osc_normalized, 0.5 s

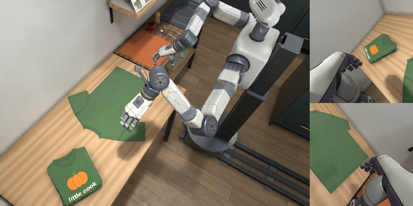R 434 270 1020, 0 0 -100, 93 36 0, 85, tips 15 -3 124, 21 96 126, 4 97 125, -12 97 122, -28 97 106. L 335 716 1138, 0 0 -100, -31 -95 0, 85, tips 15 3 124, 21 -96 126, 4 -97 125, -12 -97 122, -28 -97 106. Base. Camera 71 1080 1917, 24 -51 -83, -85 -52 7

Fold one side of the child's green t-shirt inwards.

[0.011, 0.036, -0.115, 0.010, 0.004, 0.115, 0.08, 0.001, 0.123, 0.003, -0.001, -0.120, 0.001, 0.001, -0.120, 0.001, 0.001, -0.117, 0.001, 0.006, -0.085, 0.018, 0.016, -0.078, -0.197, 0.000, 0.006, -0.382, 0.07, 0.001, -0.121, 0.003, -0.001, 0.120, 0.001, 0.000, 0.120, 0.001, 0.001, 0.121, 0.001, 0.006, 0.085, 0.018, 0.000, 0.000, 0.000]
